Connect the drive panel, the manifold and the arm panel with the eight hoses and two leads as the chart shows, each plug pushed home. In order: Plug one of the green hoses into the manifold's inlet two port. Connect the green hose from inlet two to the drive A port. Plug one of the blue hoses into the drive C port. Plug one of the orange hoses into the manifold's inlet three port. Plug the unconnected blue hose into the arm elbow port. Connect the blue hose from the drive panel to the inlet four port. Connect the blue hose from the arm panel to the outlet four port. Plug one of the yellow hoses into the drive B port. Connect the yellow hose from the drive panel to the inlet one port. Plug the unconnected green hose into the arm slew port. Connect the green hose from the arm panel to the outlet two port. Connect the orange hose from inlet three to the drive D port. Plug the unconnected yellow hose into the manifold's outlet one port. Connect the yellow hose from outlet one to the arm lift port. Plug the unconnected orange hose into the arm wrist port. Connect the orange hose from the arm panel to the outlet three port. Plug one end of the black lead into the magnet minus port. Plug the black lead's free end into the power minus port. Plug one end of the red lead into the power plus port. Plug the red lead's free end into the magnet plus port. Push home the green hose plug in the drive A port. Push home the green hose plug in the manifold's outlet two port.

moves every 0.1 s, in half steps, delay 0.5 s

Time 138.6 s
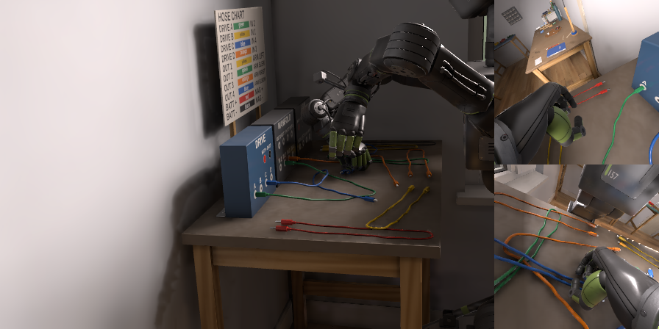C515 R571620687510598517585501447002t518534605i518559607m506543574r490540566l479539559e600549729 L542586599477597507531500595009t518470607i518436608m507457574r490460566l479461559e576521549

Rt499504501
Rt499499501i500495500
Ri501494499
hold
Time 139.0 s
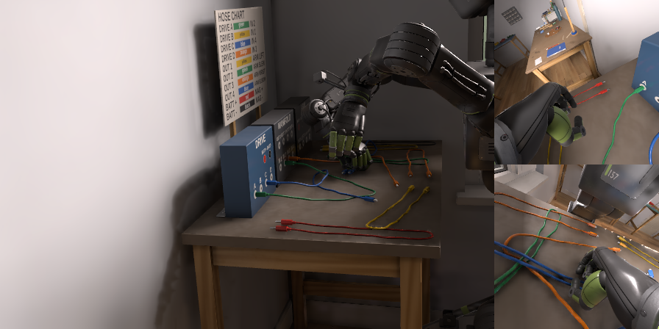C515 R571620687510598517585500447001t518535605i518560607m506543574r490540566l479539559e600549729 L543586599477597507531500595009t518470607i518436608m507457574r490460566l479461559e576521549

Ri501495499
Ri501496499
Ri500496499
Rt500502500i500498499m500500499r500500499
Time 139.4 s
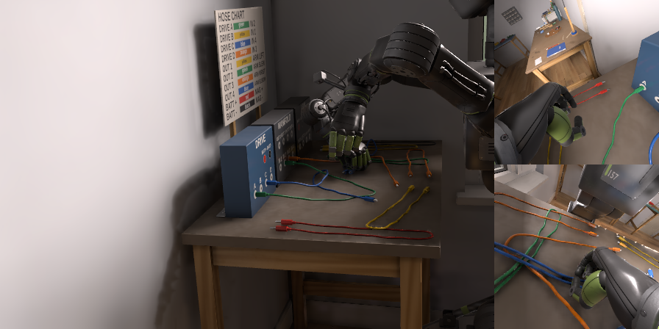C515 R571620687510598517585500447000t518537605i519556608m506543574r490540566l479539559e600549729 L542586599477597507531500595009t518470607i518436608m507457574r490460566l479461559e576521549

Rt500508497i501494496m500500497r500500497l500500498
Rt501513494i502490492
Rt502515492i503488491m500500497r500500497l501500497
Rm500500497r500500497
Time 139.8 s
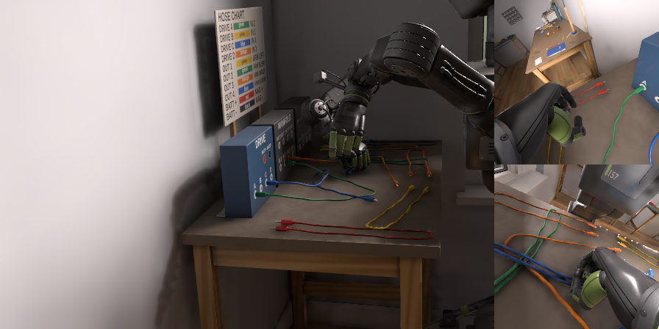C515 R571620687510598517585500447000t518536605i520550607m506543574r490540566l479539559e600549729 L543586599477597507531500595009t518470607i518436608m507457574r490460566l479461559e576521549

Rm500500497r500500497l501501498
Rm500500497r500500497l500500498
Rt502515493m500500497r500500497l500500498
Ri503489492l500500498
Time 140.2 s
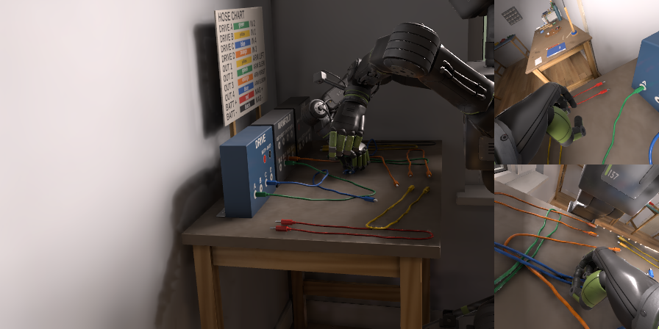C515 R571620687510598517585500447000t518538605i520548606m506543572r490540564l479539557e600549729 L542586599477597507531500595009t518470607i518436608m507457574r490460566l479461559e576521549

R503496499t501508497i501496496m500500501r500500501l500500501
R503490502t500497500i499510500m500500505l500500503
R506474506t500490501i498516501m500500504r499501505l500499503
R510460515t500488502i498517502m500500506
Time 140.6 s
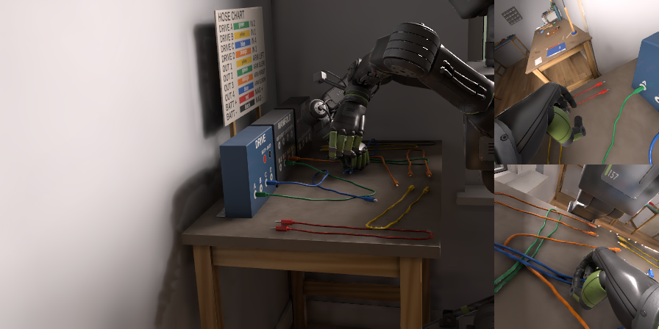C515 R571620687510598517585500447000t518538605i520548606m506543568r490540560l479540555e600549729 L542586599477597507531500595009t518470607i518436608m507457574r490460566l479461559e576521549

R520456537500498500500t499491502i498511502m500500502r500500504l500500502e526466527
R532458560500496500500t499496500m500500503r500500502
R544468582500494500500r500500502l500500502
R551480595500494500500
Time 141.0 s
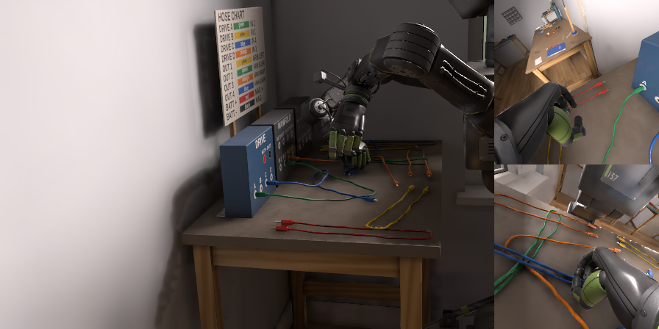C515 R572619687510598516585500447000t518538605i520553606m506543570r491540561l479540556e600549729 L542586599477597507531500595009t518470607i518436608m507457574r490460566l479461559e576521549

R551488598498494499500
R548492589l501500501
R536494565501496498500
R524494542
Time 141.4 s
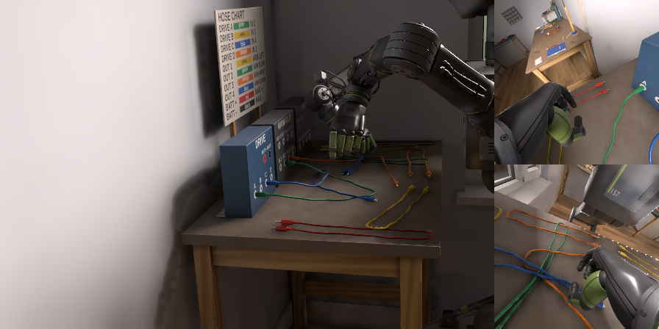C515 R577610697509598517586501449013t517527606i517567608m506543574r490540565l478539558e606542735 L542586599477597507531500595009t518470607i518436608m507457574r490460566l479461559e576521549

R511496521
hold
hold
hold
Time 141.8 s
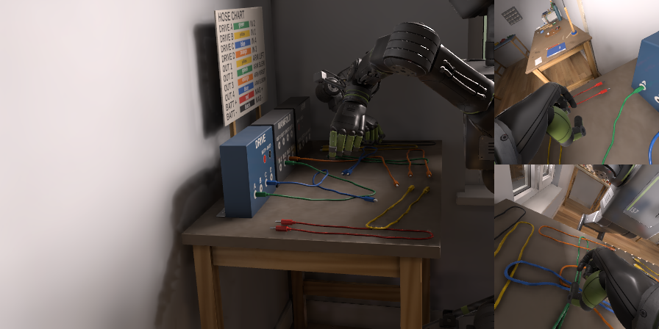C515 R587608717509598516588500452013t517527606i517567608m506543574r490540566l479539559e619540749 L543586600477597507531500595009t518470607i518436608m507457574r490460566l479461559e576521549

hold
hold
hold
hold
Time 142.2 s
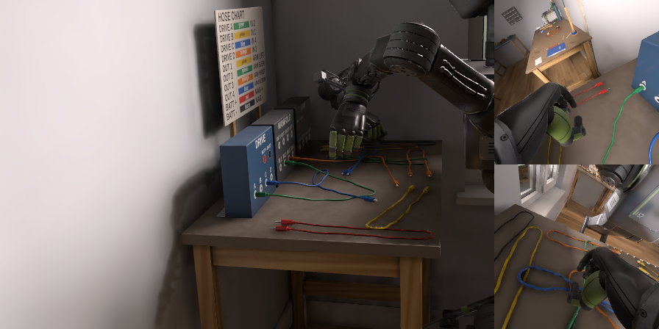C515 R589608721509598517588500453013t517527606i517567608m506543574r490541566l479539560e623540752 L543586600477597507531500595009t518470607i518436608m507457574r490460566l479461559e576521549

R501498498
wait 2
R504500500t500501501i500498500
R509510508500498500500t501504501i501495500
R515520518500494500500
R521532527500490500500t501503498i501497498m500500499r500500499
R525540529500490500500t500502500i500499500m500501500r500499500e515512514
R520538521500494500500t500502498i500495498m500500499r500500499l500500499
R510530511t500506497i501491496m500500497r500500497l500500497
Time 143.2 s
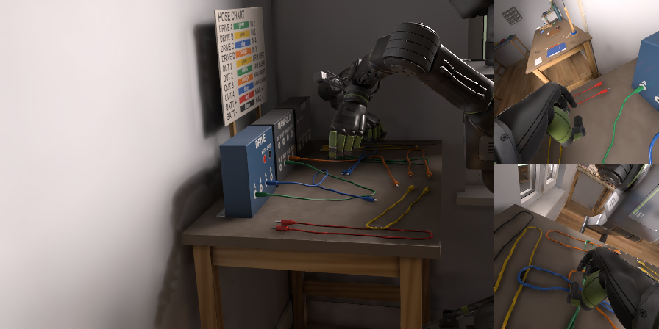C515 R589608720509598517588500453013t517527606i517567608m506543574r490541566l479539560e623540752 L543586600477597507531500595009t518470607i518436608m507457574r490460566l479461559e576521549

R503522502t500500499i500499500m499500500r500501500l500500501
R500516500t500498502i499504502m500500501r500500501l500500501
hold
R503500499
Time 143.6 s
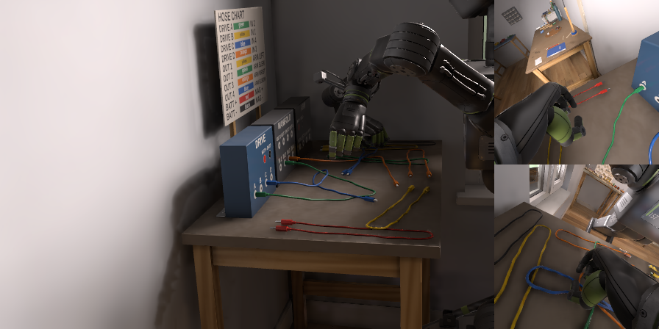C515 R593615725508598517591500458007t518531606i518562607m506543574r490540566l479539560e626543755 L543586600477597507531500595009t518470607i518436608m507457574r490460566l479461559e576521549

hold
hold
Rt500505500i501495500
hold
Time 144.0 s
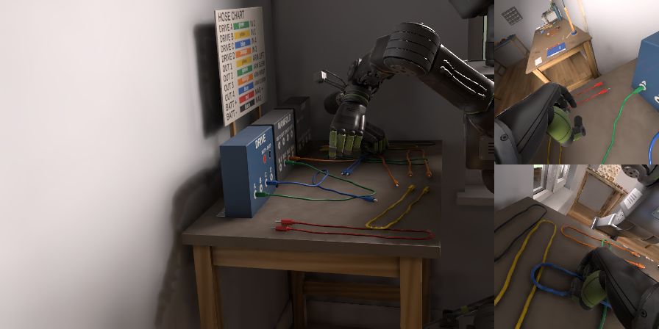C515 R593620727508598517591500459003t518533605i518559607m506543573r490541565l479539559e625546755 L543586600477597507531500595009t518470607i518436608m507457574r490460566l479461559e576521549

Ri501495500
Ri500495500
Ri500495500
Rt499501500i500495500
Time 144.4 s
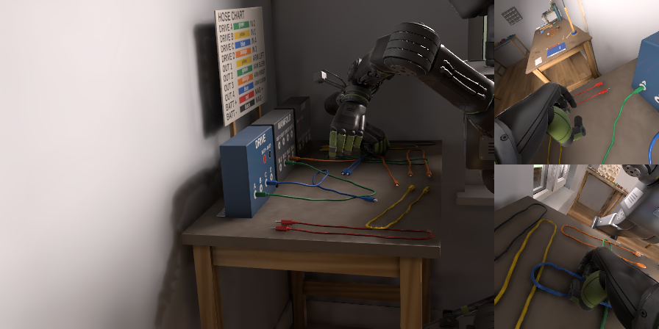C515 R594621727508598517591500459006t518532606i518562608m507543574r490540566l478539559e625546755 L543586600477597507531500595009t518470607i518436608m507457574r490460566l479461559e576521549

Rt500497500i501495499
Ri501495499
Ri501495498
Rt500503498i501497498
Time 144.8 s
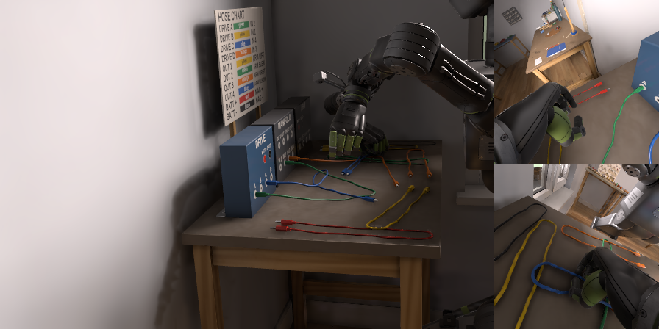C515 R593621727508598517591500459000t518536607i519556608m507543574r490540566l478539559e626546755 L543586600477597507531500595009t518470607i518436608m507457574r490460566l479461559e576521549

Rt500511496i501493495m500500498r500500498l501500498
R502498501500498500500t501516492i502488491m500500497r500500497
R503492499t501517491i502486490m500500497l501500497
R503486499500496500500m500500497r500500497
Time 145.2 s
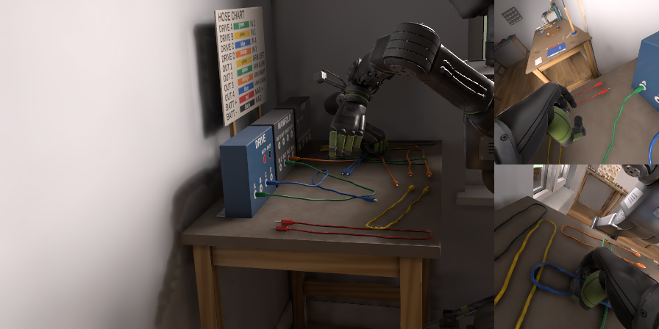C515 R594621727508598517591500459000t518534607i519552608m507543574r490540566l478539559e626546755 L543586600477597507531500595009t518470607i518436608m507457574r490460566l479461559e576521549

R504480498500490500500m500500497r500500497l501500497
R505478499500482500500m500500497
R511480497500470500500m500500497r500500497l500500498
R515488497500460500500m500500497l500500498
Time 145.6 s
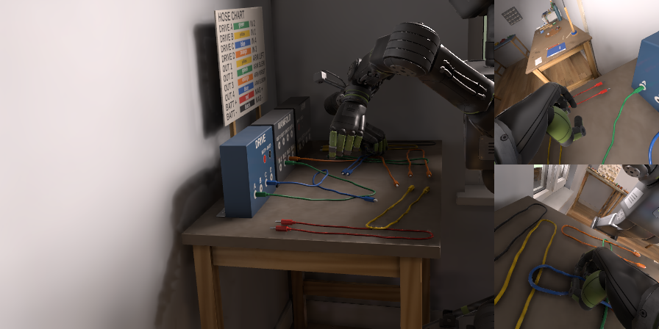C515 R594621727508598517591500459000t519536606i521551608m507543572r490540564l479539558e625546755 L543586600477597507531500595009t518470607i518436608m507457574r490460566l479461559e576521549

R520494498500454500500m500500497r500501497l500501498
R519494500500454500500m500500497l500501498
R514496499500464500500m500501498e499486495
R510496499500474500500m500501498r499501499l500501499e501490498
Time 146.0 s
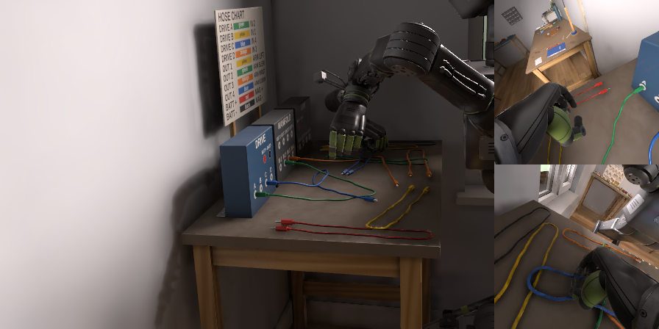C515 R594617727507598518594500466000t519537606i519551607m507543568r490540561l479539555e626544755 L543586600477597507531500595009t518470607i518436608m507457574r490460566l479461559e576521549

Rm500501499e502498501
R503500499500496500500r500501499l500501499
R503500499r500501499l500501499
R503498499
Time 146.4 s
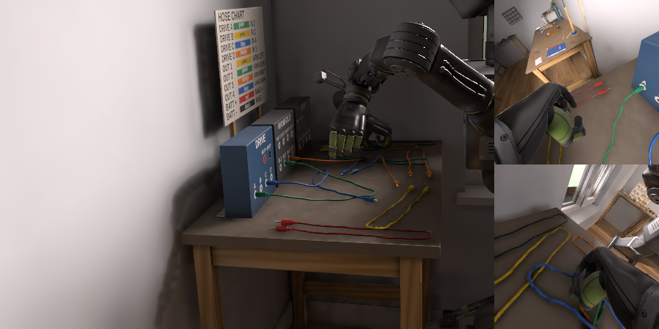C515 R597616727500598519600500498000t519537606i519551608m507543565r490541558l479540552e626542755 L543586600477597507531500595009t518470607i518436608m507457574r490460566l479461559e576521549

Rr500501499
hold
hold
R508498498
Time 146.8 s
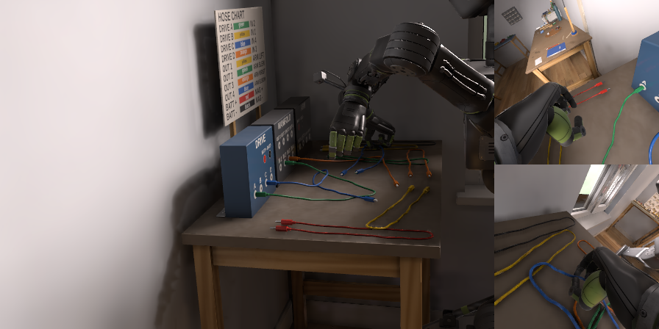C515 R598615727498598519599500510000t519537606i519551607m507545563r490542557l478541551e626541754 L543586600477597507531500595009t518470607i518436608m507457574r490460566l479461559e576521549

R515500495500498500500
R523502493500496500500
R526506492
R521510492
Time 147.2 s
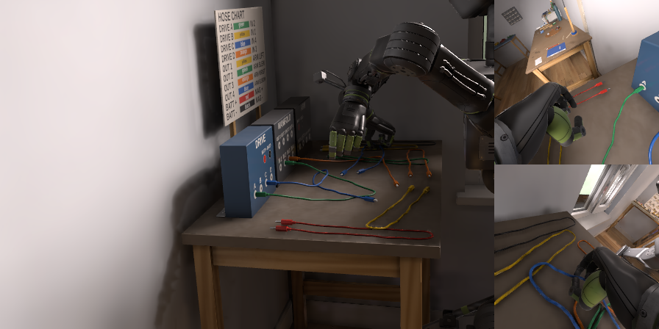C515 R599615727498598519599500510000t519537606i519551608m507545563r490543556l478542551e626541754 L543586600477597507531500595009t518470607i518436608m507457574r490460566l479461559e576521549

R515514495500502500500
R511514497500504500500
R507510500
hold
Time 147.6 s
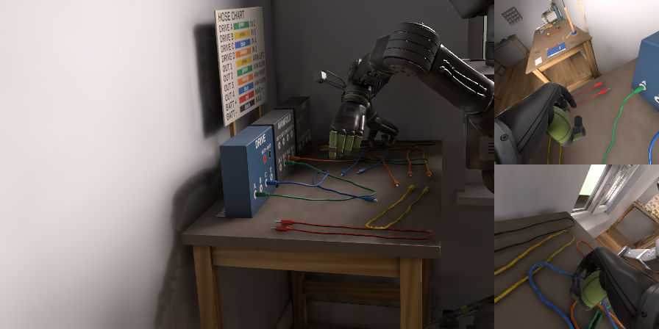C515 R601616726498598519599500512000t519537606i519551608m507545563r490543556l478542551e627541755 L543586600477597507531500595009t518470607i518436608m507457574r490460566l479461559e576521549

hold
R501498498
hold
hold
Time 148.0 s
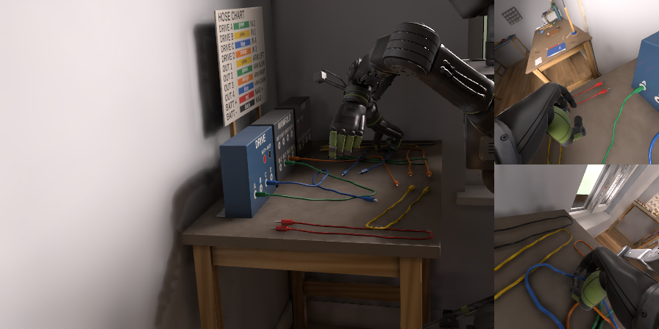C515 R605619725498598519599500511000t519537606i519551608m507545563r490543556l478542551e628542756 L543586600477597507531500595009t518470607i518436608m507457574r490460566l479461559e576521549

R503498499497500501500t501514492i503487491
Rt500506497i501497496m500500502r500500503l500500502
R501496498t499494500i499511500m500499508r500499504l501498507
R501496498503500499500t498489501i498516500m500499506r500498508l501498505
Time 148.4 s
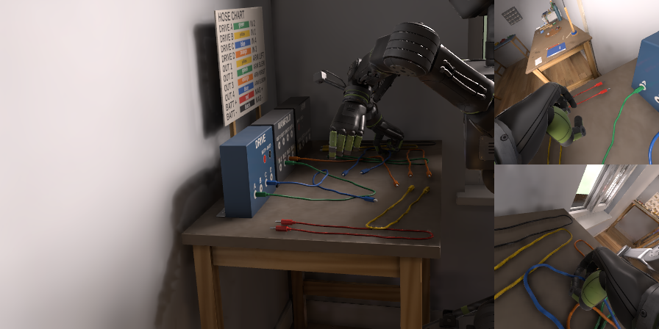C515 R605620725498598519599500510000t519537606i519551608m507545563r490543556l478542551e628543756 L543586600477597507531500595009t518470607i518436608m507457574r490460566l479461559e576521549

R500494500t498489501i497518501m499500506r500499504l500499503
R502492501t499492501i498510500m499500505l500500502
R503486499r500500502
R503480499
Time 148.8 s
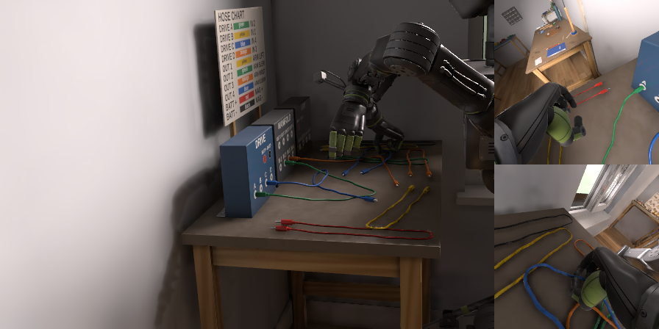C515 R605620725498598518599500510000t519537606i519551607m507545563r490543556l478542551e628543756 L543586600477597507531500595009t518470607i518436608m507457574r490460566l479461559e576521549

R501476498i500499500l500500502
R498472496500496500500r500500502
R486470489500482500500e487474483
R474468480500468500500r500499501l501499501e475476476
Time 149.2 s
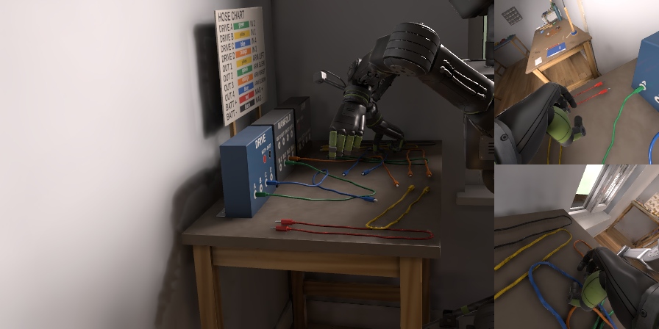C515 R605619725498598519599500510016t517526606i517570608m506544572r490541562l478540556e628542756 L542586600477597507531500595009t518470607i518436608m507457574r490460566l479461559e576521549

R467470473500460500500e465480468
R462474470500454500500
R459474471499450502500e467474462
R459474471499450502500e473460456
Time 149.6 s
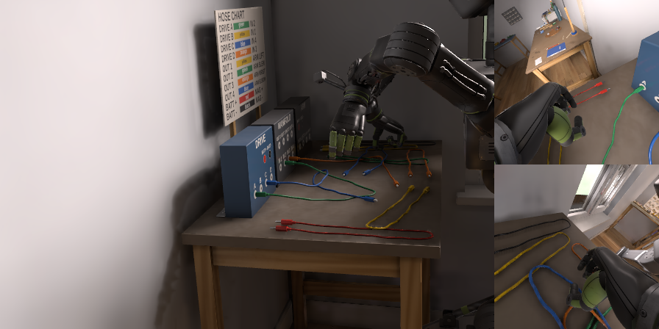C515 R605614724498598519599500511017t517524607i517569607m506543574r490541565l478540559e629540756 L543586600477597507531500595009t518470607i518436608m507457574r490460566l479461559e576521549

R462474470500452500500e476462458
R462476470502454501500e479474464
R469480477500462500500e487474471
R479486485499472502500e495470474
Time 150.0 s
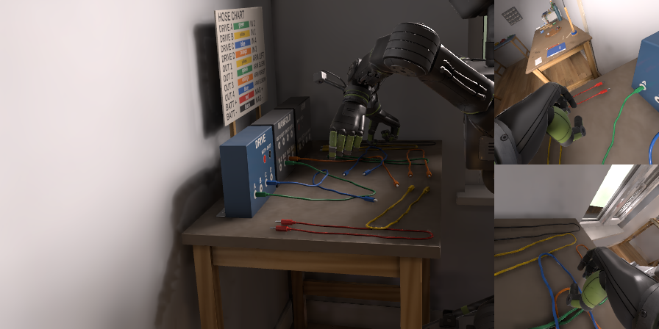C515 R597608719493598518592500539017t517524607i517569607m506543574r490540566l479539560e622535749 L542586599477597507531500595009t518470607i518436608m507457574r490460566l479461559e576521549

R490492494499484502500e500478484
Re501494494
R502498501
hold
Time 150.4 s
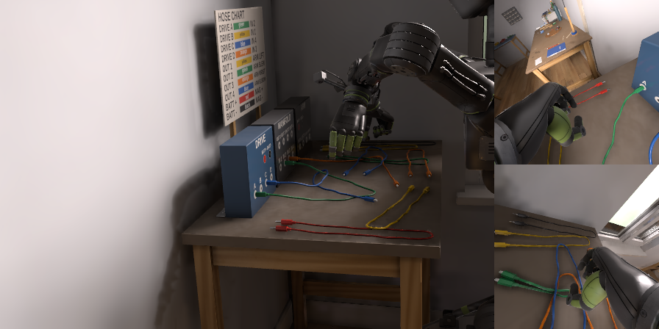C515 R588603713487598514572500570017t517524607i517569607m506543574r490540566l479539560e617528741 L543586599477597507531500595009t518470607i518436608m507457574r490460566l479461559e576521549

hold
R503498499
hold
hold
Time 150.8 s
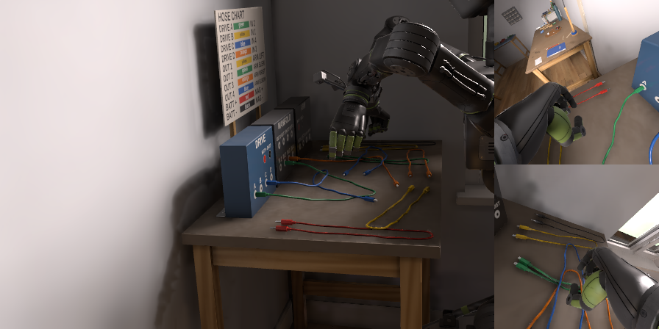C515 R585601710485598512561500579017t517524607i517569607m506543574r490540566l479539560e616524737 L542586599477597507531500595009t518470607i518436608m507457574r490460566l479461559e576521549

R499500497500492500500
R497500494500482500500t500504499i500497499m500500499l500500499
R492502486500470500500t500502500i500500501m500500501l500501500
R487504483500458500500t501505499i501496499m500500499r500501499l500500499
R484506479500450500500t500499500i500500501m500500501r500501500l500500501
R483506478499448502500t500503499i500496499m500500499r500500499l500500499
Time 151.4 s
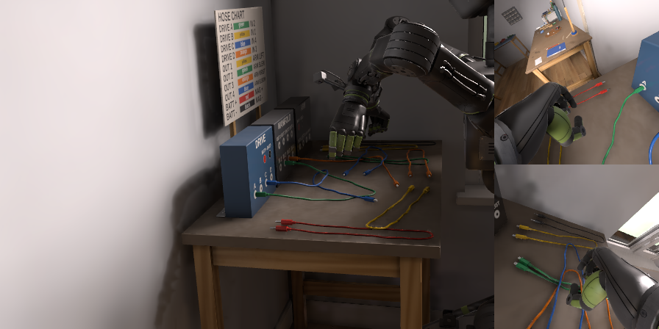C515 R585601710485598512561500579017t517524607i517569607m506543574r490540566l479539560e616524737 L542586599477597507531500595009t518470607i518436608m507457574r490460566l479461559e576521549

R483504478499448502500t500498500i500500501m500500501r500500501l500500501
R484504479500448500500t500499500
R484506479500446500500e505496503
R483506478499446502500
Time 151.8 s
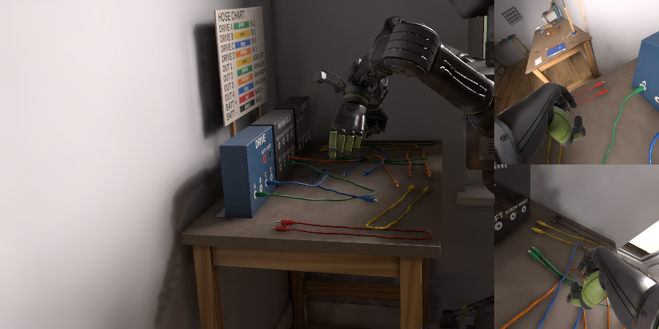C515 R582602707483598507539500592012t517528606i518567607m506543574r490540565l479539559e616524736 L542586599477597507531500595009t518470607i518436608m507457574r490460566l479461559e576521549

R483504478499448502500
R483504478500448500500
R482504480500448500500
R482506480499448502500
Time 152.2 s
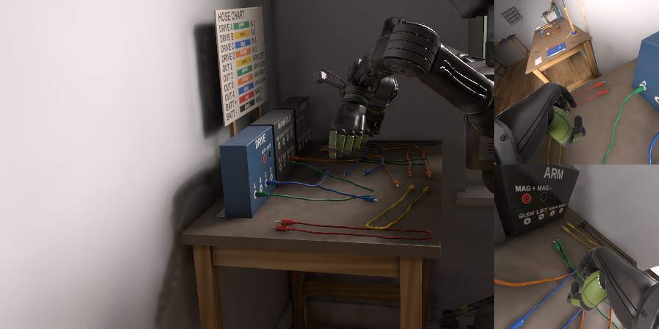C515 R578604702481598500500500600013t517527606i518566608m506543574r490540566l479539560e615524736 L542586599477597507531500595009t518470607i518436608m507457574r490460566l479461559e576521549

R483506478499446502500
R483504478499446502500e518506520
R483504481500450500500
R485504482500454500500
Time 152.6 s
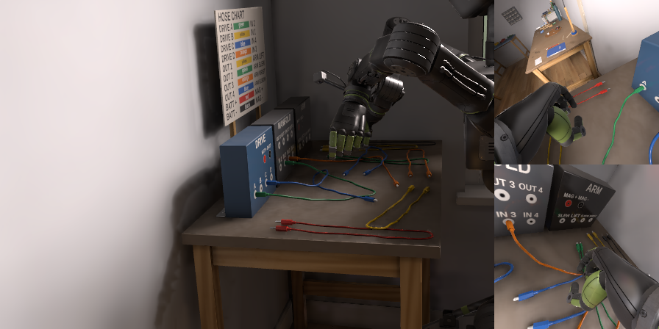C515 R573605697483598493461500592013t517527606i518567608m506543574r490540566l479539560e617525738 L542586599477597507531500595009t518470607i518436608m507457574r490460566l479461559e576521549

R488504486499466502500
R492500490499478502500
R498498496499488502500
hold
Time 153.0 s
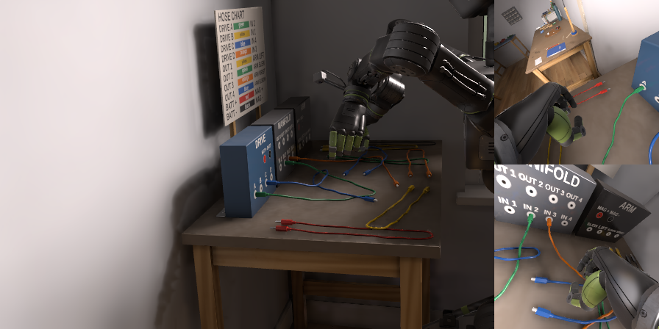C515 R569607692487598487428500569013t517527606i518567608m506543574r490540566l479539560e620527743 L542586599477597507531500595009t518470607i518436608m507457574r490460566l479461559e576521549

R503500499
hold
hold
hold
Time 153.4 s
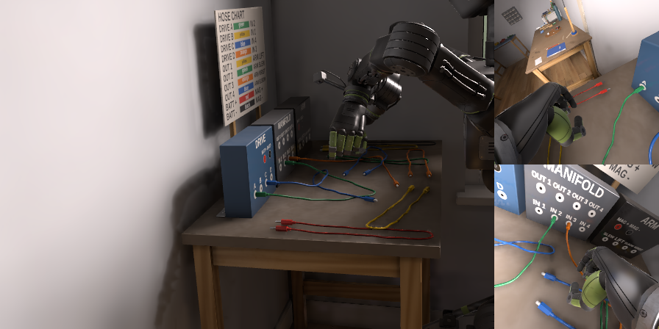C515 R567607689490598484414499551013t517527606i518567608m506543574r490540566l479539560e623528746 L542586599477597507531500595009t518470607i518436608m507457574r490460566l479461559e576521549

R498504492500498500500
R492514482500496500500
R486522469500494500500
R481528461500492500500
R482530464500492500500
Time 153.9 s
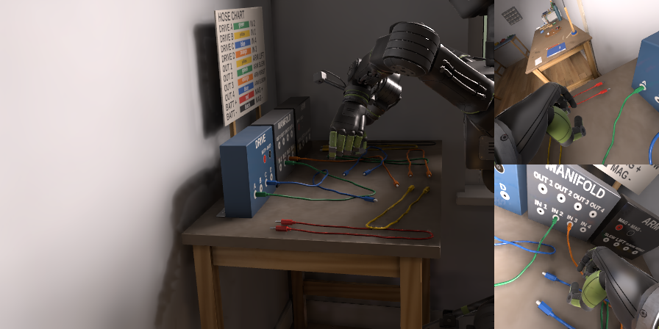C515 R567608689490598484414499550013t517527606i518567608m506543574r490540566l479539560e623529747 L542586599477597507531500595009t518470607i518436608m507457574r490460566l479461559e576521549

R486528473500494500500
R495524485
R500522496
R502518501e493508496
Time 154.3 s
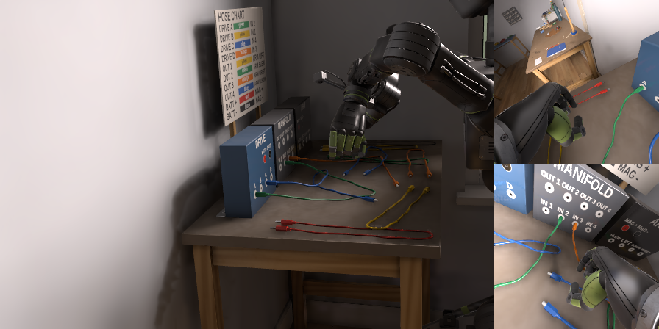C515 R565611685491598484412500548013t517527606i518567608m506543574r490540566l479539560e619531744 L543586599477597507531500595009t518470607i518436608m507457574r490460566l479461559e576521549

R502512501
R502504501
hold
hold
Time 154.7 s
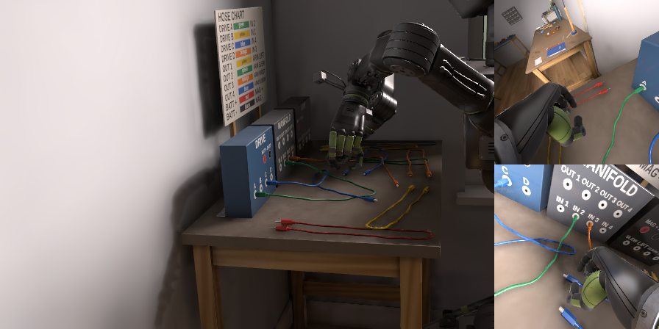C515 R561617679492598483410500544013t517527606i518567608m506543574r490540566l479539560e612535739 L542586599477597507531500595009t518470607i518436608m507457574r490460566l479461559e576521549

Rt500504501i500495500
hold
Rt500504500i500494499
Rt500503500i500494500
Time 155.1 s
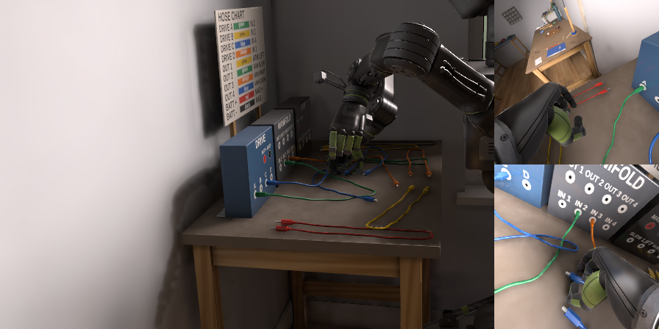C515 R561620679492598483410500544013t517527606i518567608m506543574r490540566l479539560e611536739 L542586599477597507531500595009t518470607i518436608m507457574r490460566l479461559e576521549

Ri501495500
Rt500502500i500495500
Rt500503500i501494500
Rt501501499i501497499l500500499
Rt501507496i502493495m500500498r500500498l500500498
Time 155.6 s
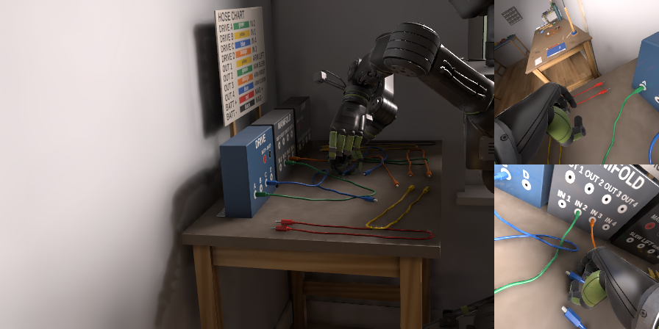C515 R561620679492598483410500544007t517531607i518562608m506543574r490540566l479539560e611536739 L542586599477597507531500595009t518470607i518436608m507457574r490460566l479461559e576521549

Rt502513492i503488491m500500497r500500497l501500497
Rt501515492i502487491
Ri503486492m500500497r500500497l501501497
Rt502514493m500500497r500500497
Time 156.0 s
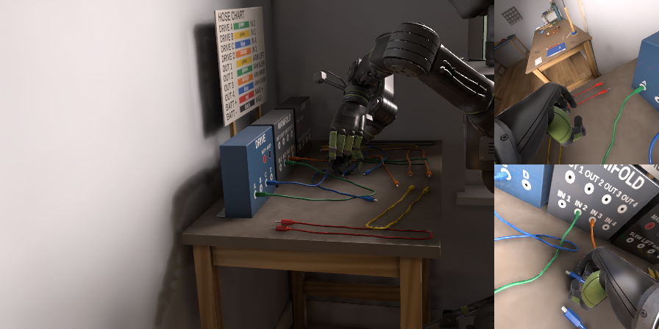C515 R561620679492598483410500544002t517532607i518557609m506543574r490540566l479539560e611536739 L542586599477597507531500595009t518470607i518436608m507457574r490460566l479461559e576521549

Rm500500497l500500498
Rm500500497r499500497l500500498
Rt501511495i502489494r500500498
R503498499501500498500t500504498i500496498m500500501r500501500l500501500
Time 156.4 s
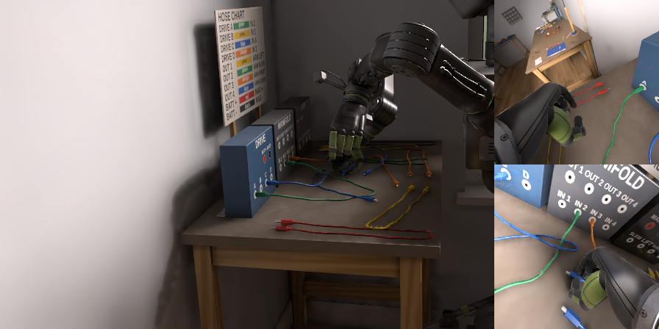C515 R561620679492598483410500544000t517534605i519556607m506543571r491540563l479539557e611536739 L542586599477597507531500595009t518470607i518436608m507457574r490460566l479461559e576521549

Rt500499500i500501500r500500502l500500501
R502496501t500497500i500503500
R502496501499500502500t500495501i500503499
R502496501
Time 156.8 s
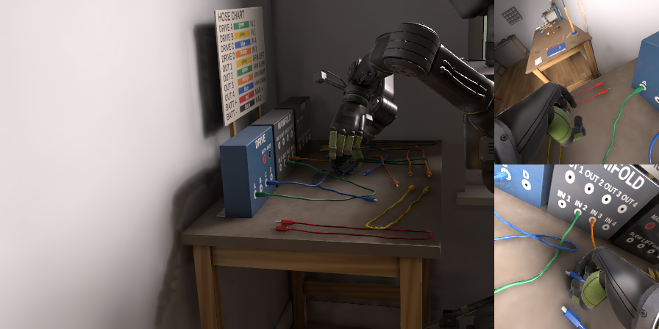C515 R561620679492598483410500544000t518534606i519556608m506543568r490540560l479540554e611536739 L542586599477597507531500595009t518470607i518436608m507457574r490460566l479461559e576521549

R502496501t500498500i500504500m500500501l501500501
Rt500501499m500500502r500500502l500500502
Ri499502500m500500502
Ri499501500m500500504r500500502l500500502
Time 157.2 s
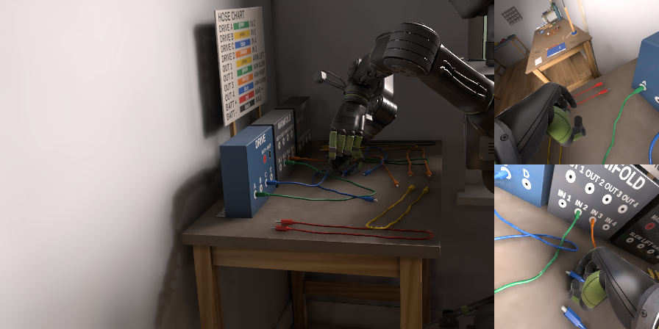C515 R561620679492598484410500544004t517532606i519558608m506543569r490540561l479540555e610536738 L542586599477597507531500595009t518470607i518436608m507457574r490460566l479461559e576521549

Rr500500502l500500502
Rt500505500i500495500r500500503l501499502
Ri501495500
Ri501495500
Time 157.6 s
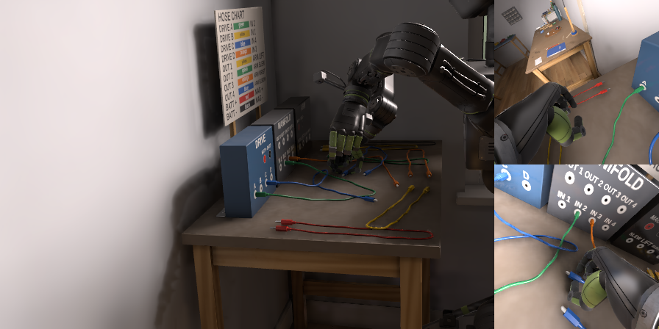C515 R561620679492598483410500544008t517530606i518562608m506543570r490540563l479540556e611536739 L542586599477597507531500595009t518470607i518436608m507457574r490460566l479461559e576521549

Ri501495500
Rt500500499i500497498
Rt501506496i501492495m500500498r500500497l500501498
Rt502512493i502488492m500500497l500500497
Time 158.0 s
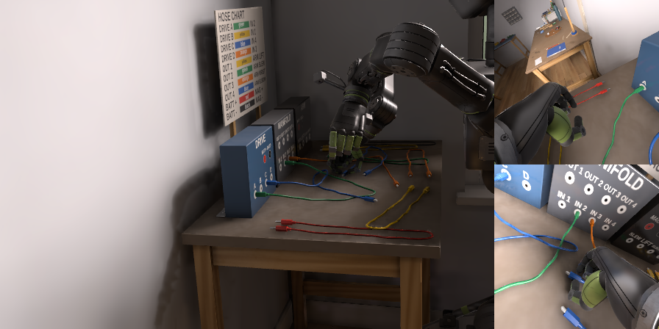C515 R561620679492598483410500544004t517533606i518561608m506543573r490540565l479539559e611536739 L542586599477597507531500595009t518470607i518436608m507457574r490460566l479461559e576521549

Rt502514492i503488492m500500497r500500497
Rt502516492i503486492m500500497r500500497l501500498
Rm500500497r500500497l501501498
Rm500500497r500500497l501501498
